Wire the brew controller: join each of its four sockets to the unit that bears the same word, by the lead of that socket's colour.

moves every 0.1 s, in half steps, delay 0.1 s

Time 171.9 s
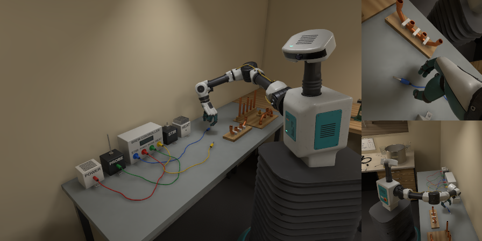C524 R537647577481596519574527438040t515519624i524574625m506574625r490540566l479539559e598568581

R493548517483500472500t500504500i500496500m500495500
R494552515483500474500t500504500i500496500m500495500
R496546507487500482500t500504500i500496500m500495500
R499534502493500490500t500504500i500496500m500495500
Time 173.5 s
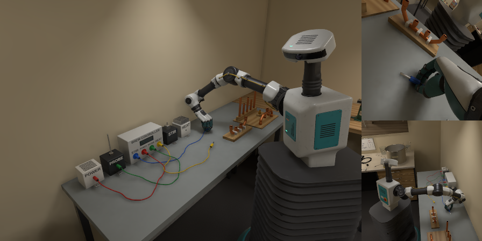C524 R535662581504600503577498436009t515532625i524559625m506555625r490540566l479539559e573572570

Rr500500497
Rr500500497l501501498
Rl501501498
R504486495502492501500r500500497l501501498
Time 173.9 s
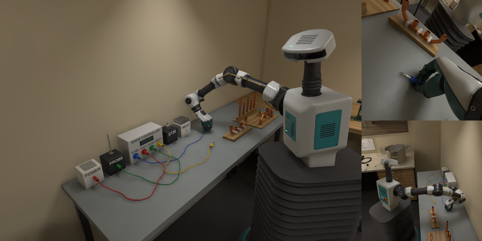C524 R535662581505600503577498436008t515533625i524558626m506554625r490540562l479539556e573572570

R503466490503480503500r500500497l500500498
R505444483507468510500
R512432479513458518500t502518494r500501497l500500498
R517434476519452522500
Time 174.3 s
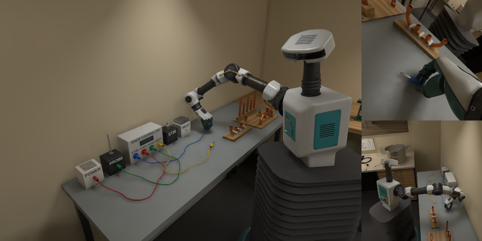C524 R535657580501600506584502446007t515534625i524558626m506554625r490540559l479540553e576567571

R518446474519446520500
R514462475521442512500r499501499l500501499
R510472474521438506500
R505480474520438502500
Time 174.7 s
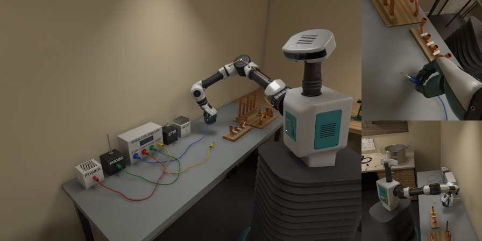C524 R538646575483597516596520482007t515534625i524558626m506554625r490541557l479540552e588558574

R505486474521440500500r500502499l500501499
R505492474522440496500
R501498475523440494500
R498504479519446493500
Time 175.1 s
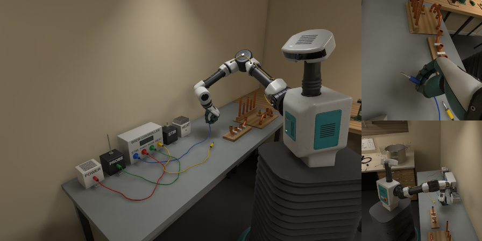C524 R538644571475594521594519528007t515534625i524558626m506554625r490543556l478542551e587551570

R498506485514462494500
R498504491509478496500
R501500496504490499500
hold
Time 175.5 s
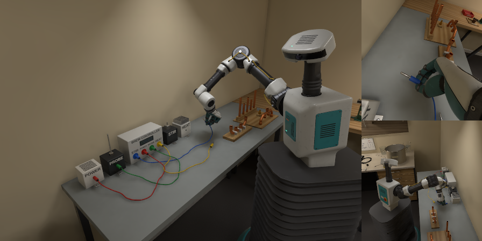C524 R537645568472593524583511555007t515534625i524558626m506554625r490543556l478542551e581545563

R502498499
hold
hold
B501501509
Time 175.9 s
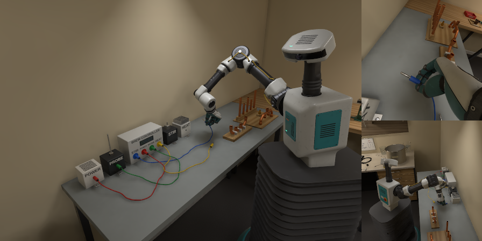C524 R537645568472593524582510557007t515534625i524558626m506554625r490543556l478542551e581545563

B504503524
B507506542
B509508555
B510509563
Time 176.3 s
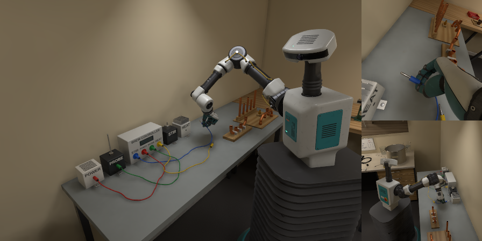C524 R529645560470593521578511562007t515534625i524558626m506554625r490543556l478542551e572545558

B510509563
B509508557
B507506545
B504504529
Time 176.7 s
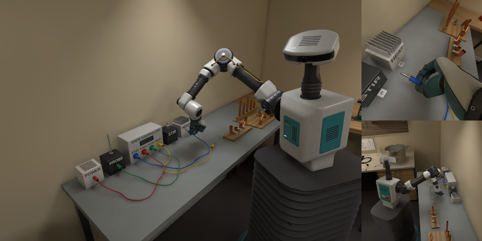C524 R508645535467593516566510575007t515534625i524558626m506554625r490543556l478542551e552545541

hold
hold
hold
hold
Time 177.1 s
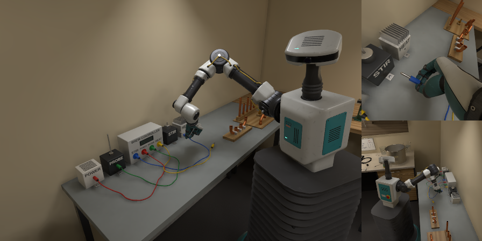C524 R504645528466593514562510578007t515534625i524558626m506554625r490543556l478542551e547545537

hold
hold
hold
hold
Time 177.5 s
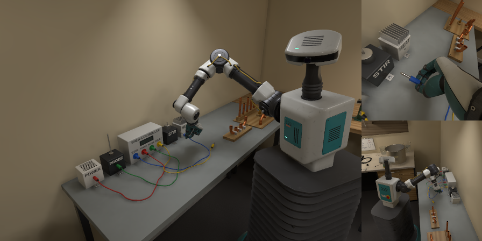C524 R504645528466593514562510578007t515534625i524558626m506554625r490543556l478542551e547545536

R494506505486502498500
R485518510472504496500
R474530519459506492500
R466534525455506491500
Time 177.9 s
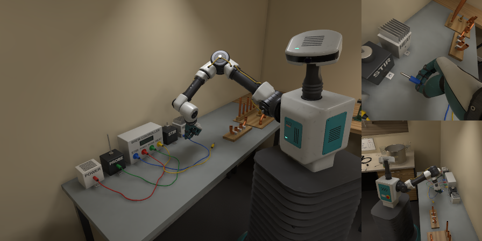C524 R502647529468594506563517576007t515534625i524558626m506554625r490543556l478542551e549549542

R465526527462504493500
R471514523476502497500
R478504519
R483498514
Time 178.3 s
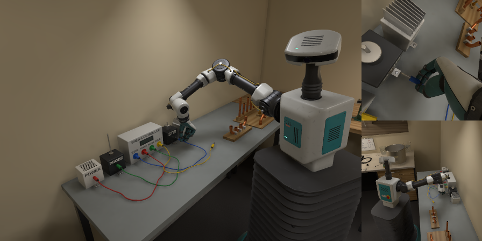C524 R495653533472594482567532567007t515534625i524558626m506554625r490543556l478542551e553560552

R486496513
R488496511
R490496512
R493496508
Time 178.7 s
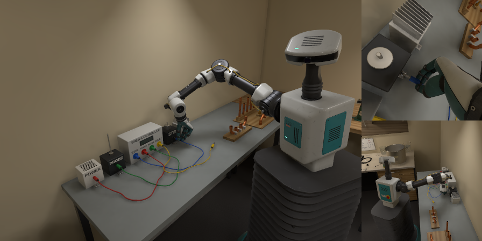C524 R492654536472594482566533567007t515534625i524558626m506554625r490543556l478542551e551560551

R497496503
hold
hold
hold
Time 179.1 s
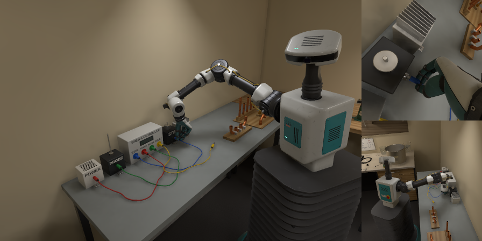C524 R490654537472594482566533567007t515534625i524558626m506554625r490543556l478542551e551560550

R493496508501502498500t503525490i498488495m500488494
R485494516t503527489i498487494m499487493
R482494520
R482496520t503527489
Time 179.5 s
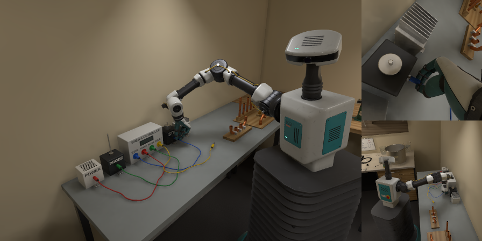C524 R488654539473595482567532567007t514534624i524557625m505554625r490543556l478542551e549560549

R480496519
R477494521
R480496519
R483496516
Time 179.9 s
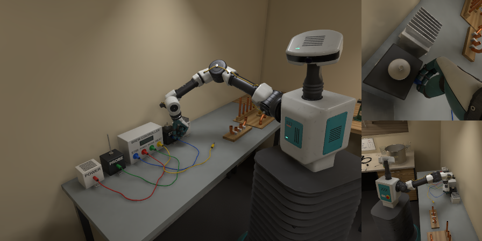C524 R486654542474595482568532566006t511534624i524557625m503554625r490543556l478542551e548560547

R486494513
hold
R497496503
R506496495
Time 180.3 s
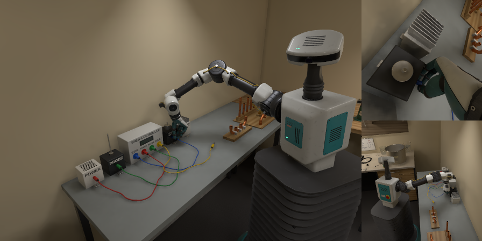C524 R485654543474595481568532566006t509534624i524556625m503554625r490543556l478542551e547561547

R509496490
R512496489
R511496491
hold
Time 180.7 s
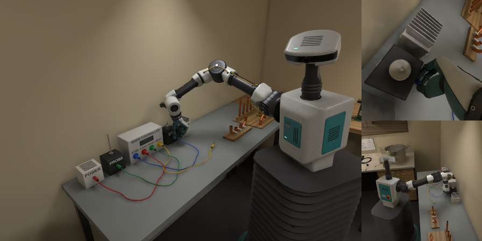C524 R486654542473595482567532567006t512534624i524557625m503554625r490543556l478542551e548560548

hold
R508494494498500499500t505524491i497491497m502490495r500500501l500500501
Rt503507497i500503500m502502499r500499502l501499504
R509494496t502488500i500515501m502518501r500498505l501498506
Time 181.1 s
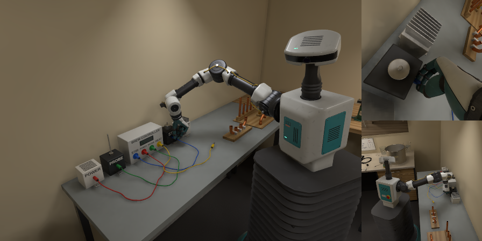C524 R486653542472594482567532566006t513534624i524557625m504554625r490543556l478542551e549560548

R509488496t501481500i501517500m501518500r500498508l501498507
R515472492504506499500t501479500i499518500m501521500r500498507l500499503
R522454481506516500500t500489500i499510500m501511500l500500502
R534444456510536501500t500497500i499504500r500500502l500500501
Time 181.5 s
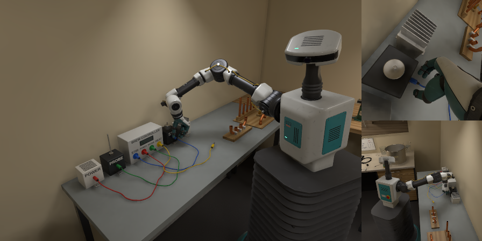C524 R488650540472595484569531565044t515516624i524576625m506575625r490540564l478540558e550560549

R544446434510556501500
R552460419504566499500r500500501
R557476417494570500500l500499501
R561488420487570501500
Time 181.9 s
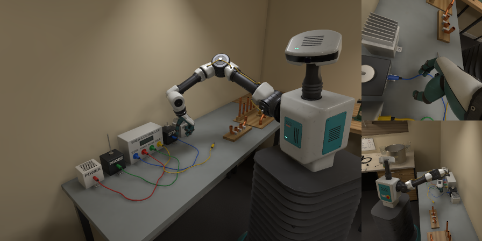C524 R497641528469595500589529535047t515515624i523578625m506578626r490540566l478540559e551552546

R562496422485568502500
R565506421482568503500l501500500
R565514421480566503500
R551518440484550504500
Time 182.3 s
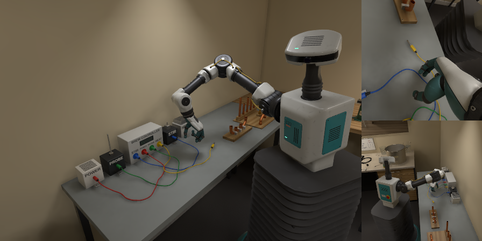C524 R509642512469595506594532487047t515515624i523578625m506578626r490540566l479539559e554554550

R534516462489532501500
R518508480
hold
R503498497498500501500
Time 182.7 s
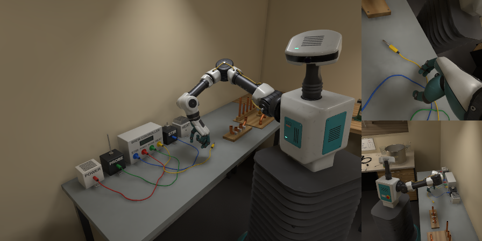C524 R515645505469595506589531467047t515515624i523578625m506578626r490540566l479539559e557560555

hold
hold
hold
B497501495
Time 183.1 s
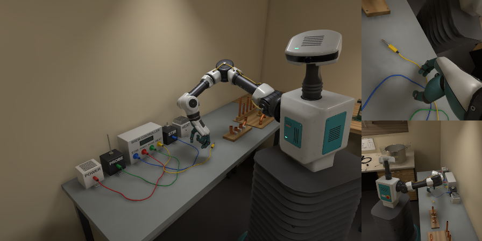C524 R515645505469595505589531467047t515515624i523578625m506578626r490540566l479539559e558561556

B488505480
B477510463
B470514452
B470513452
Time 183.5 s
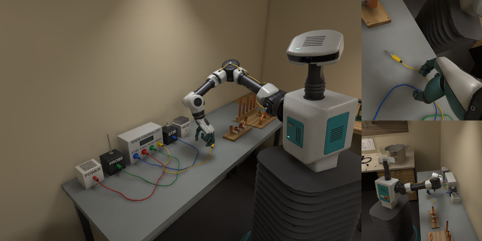C524 R525645513470595507586531460047t515515624i523578625m506578626r490540566l479539559e569562560

B478510464
B490505483
hold
hold
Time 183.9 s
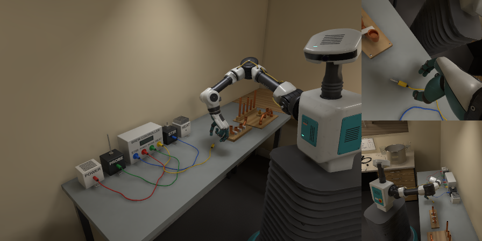C524 R542644520469595510582532453047t515515624i523578625m506578626r490540566l479539559e591561564

hold
hold
hold
hold
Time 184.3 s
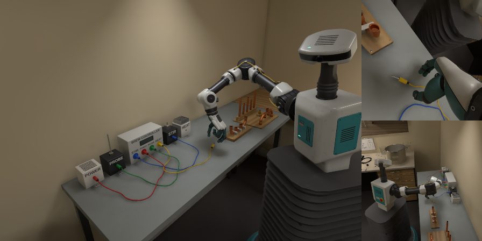C524 R539645520470595510583531453047t515515624i523578625m506578626r490540566l479539559e590561564

hold
hold
hold
hold
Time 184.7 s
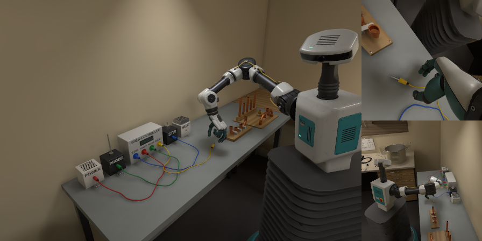C524 R540645520470595510583531453047t515515624i523578625m506578626r490540566l479539559e590561563

R495518509497500482500t500505500i500495500m500495500
R488540519494500465500
R481564524492500454500t500505500i500495500m500495500
R482570520493500458500t500504500i500495500m500494500
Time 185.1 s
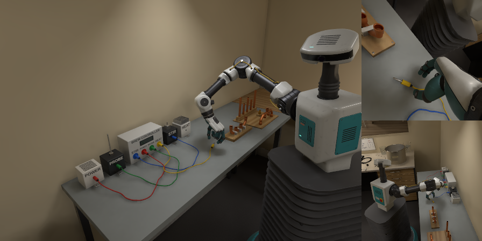C524 R539651523486599507586516452039t515519624i523573625m506574626r490540566l479539559e583558559

R488560511496500472500t500504500i500495500m500495500
R496538505496500484500t500504500i500495500m500494500
R502516501t500504500i500495500m500494500
R504502499t500504500i500495500m500494500
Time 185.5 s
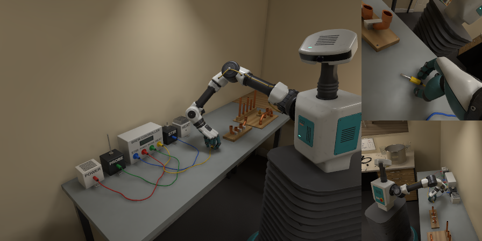C524 R537662525505600504588498452029t515524624i523568625m506567626r490540566l479539559e566562547

Rt500505500i500495500m500494500
Rt500505500i500495500m500494500
Rt500506500i500495500m500494500
Rt500506500i500495500m500494500
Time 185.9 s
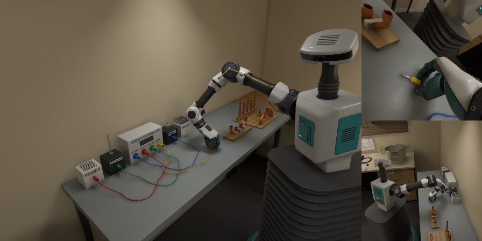C524 R537662525504600504588498452019t515527625i524561625m506560626r490540566l479539559e566562547

Rt500507500i500495500m500494500
Rt499507500i500495500m500494500
Ri500494500
Rt500507498i500498499m500498499
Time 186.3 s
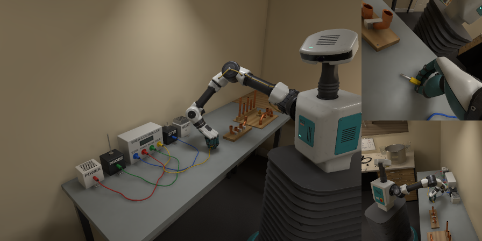C524 R537662525504600504588498452010t516530626i524556626m507554626r490540566l479539559e566562547

Rt500516496i499493498m499493497r500500498l500500498
Rt501522493i498490496m499490495r500500497
Rt501522493l501500497
Rm499490495r500500497
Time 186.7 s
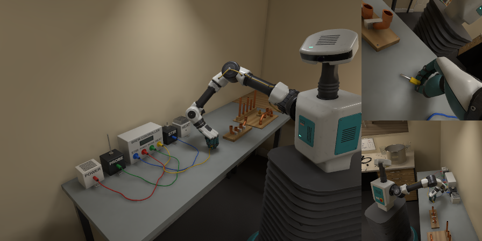C524 R537662525504600504588498452008t515531626i524555626m507553626r490540564l479539558e566562547

Rr500500497l501501497
R502488501501492502500r500500497
R497468503503480505500
R495450511504464514500r500500497l500500498
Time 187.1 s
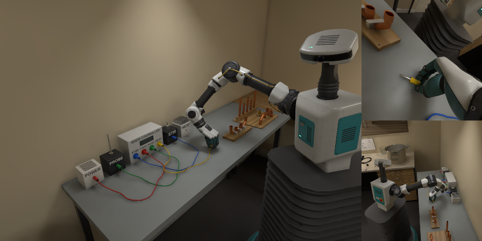C524 R536661526503600504589499455007t515531625i525555626m507553626r490540561l479540554e566562547

R495444526510450524500
R495452540513442527500
R491466547519438522500r500501498l500501498
R484480549520436516500
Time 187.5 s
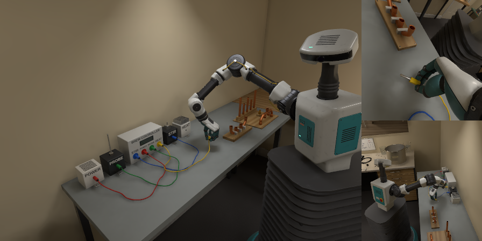C524 R534651532485599509598516490007t515531625i525555626m507553626r490540558l479540553e572554549

R478488548522434511500
R476492545523434507500r499501499l500501499
R477496543526436503500
R475504543527436500500
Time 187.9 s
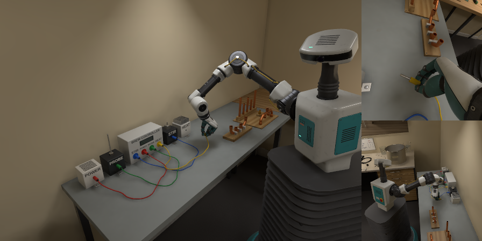C524 R529649542473595514590520537007t515531625i525555626m507553626r490541557l478541551e574550547

R471512544528436498500r500502499
R473514536526444497500
R479512523519460499500
R488508511511478499500
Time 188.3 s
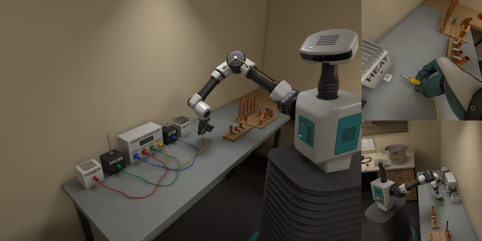C524 R523652550468593518567509574007t515531625i525555626m507553626r490543556l478542551e570549543

hold
R502498501
hold
hold
R498496501485502500500
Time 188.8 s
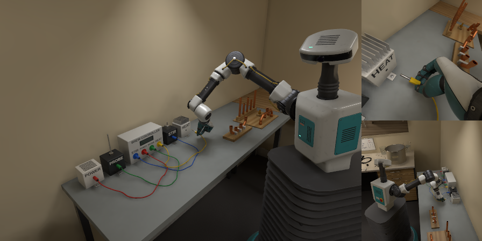C524 R522653552467592519562507578007t515531625i525555626m507553626r490543556l478542551e568549542

R492498506470506497500
R485498515454510493500
R480500519446512491500
R475498522454510493500
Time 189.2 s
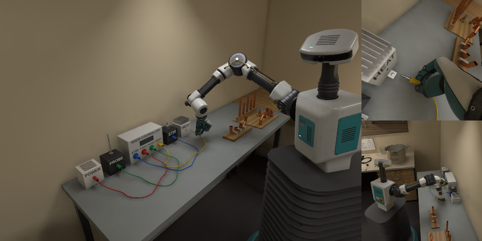C524 R519654553470596498567522571007t515531625i525555626m507553626r490543556l478542551e574553550

R475498522472506496500
R480496517488502499500
R483496514
R486496513
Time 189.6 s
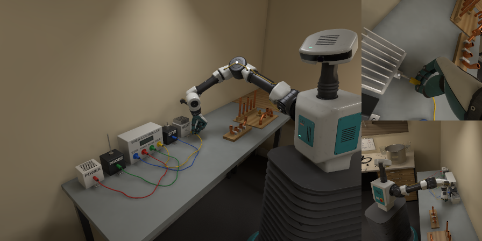C524 R514654557473594482570532563007t515531625i525555626m507553626r490543556l478542551e576558554

R488496513
R491496510
R493496508
hold
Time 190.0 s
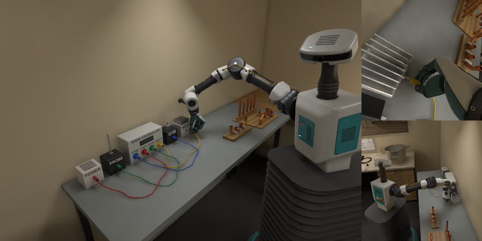C524 R512654559473594482570532563007t515531625i525555626m507553626r490543556l478542551e574559553

hold
R502496499500500500500
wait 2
R494496507t502528489i497487495m499487493
R488496513t503531488i496486494m498486492
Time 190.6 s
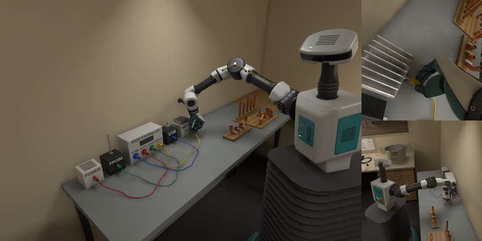C524 R511654560473595482570532563007t515531625i525555626m507553626r490543556l478542551e574559553

R482496518
R480494519500500500500m496486493
R479496521
R477496522
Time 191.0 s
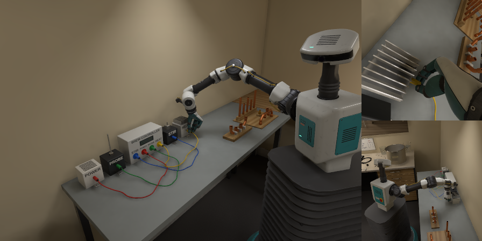C524 R508654562474595481571532563007t513532625i523554626m506552626r490543556l478542551e571560551

R477496521
R477496521
hold
hold
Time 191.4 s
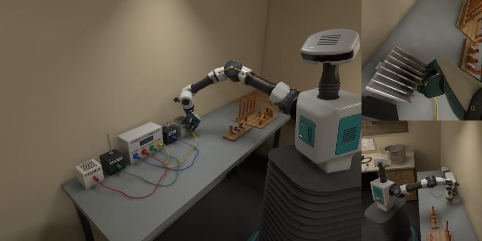C524 R506654565475595481571532563006t509532625i523554625m502553626r490543556l478542551e569561549

R498498501
R506498495
R509498490
R512498489
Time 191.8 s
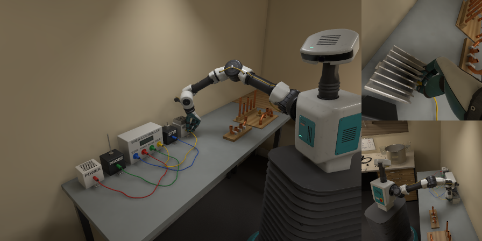C524 R506654565473595481570532563006t510532625i523554625m502552626r490543556l478542551e569561550

R512498489
hold
hold
R510496493
